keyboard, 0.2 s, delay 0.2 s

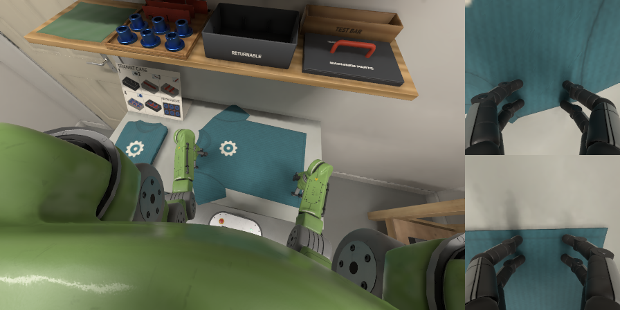R 358 848 224, 0 100 0, -27 0 -96, 62, tips 18 -39 147, 18 39 147, -18 39 147, -18 -38 147. L -216 848 384, 1 100 0, -27 1 -96, 62, tips 18 39 146, 18 -39 146, -18 -39 146, -18 39 146. Base. Camera 864, 0 90 44, 100 0 0

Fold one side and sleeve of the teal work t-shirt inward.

R> x36 thumb 0 2 -1 index 0 -3 -1 middle 0 -2 -1 ring 0 2 -1 L> x38 thumb 0 -2 0 index 0 1 1 middle 0 1 1 ring 0 0 1
